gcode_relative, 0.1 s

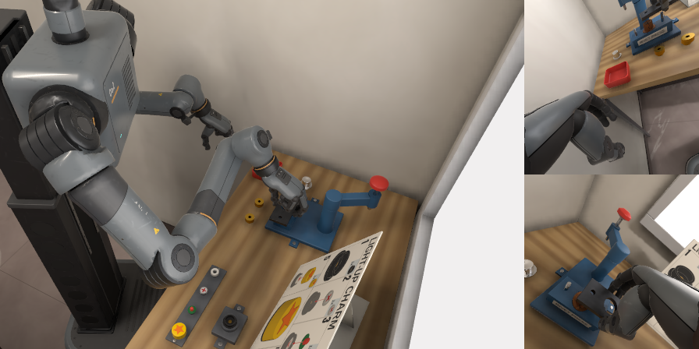R 517 -46 94, 0 0 -100, 90 -43 0, 43, tips 17 18 124, 26 77 125, 6 77 125, -14 43 56. L 314 237 43, -11 -1 -99, -99 -5 11, 40, tips 17 -18 123, 26 -75 124, 6 -75 125, -13 -40 67. Base. Camera 385 -759 932, 6 70 -71, 100 -2 6

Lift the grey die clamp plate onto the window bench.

T1 G91 G1 X-8.7 Y-19.5 Z0.5 A0.0 B0.0 C0.0 S28.5
T2 G91 G1 X0.0 Y0.0 Z0.0 A0.0 B0.0 C0.0 S40.7
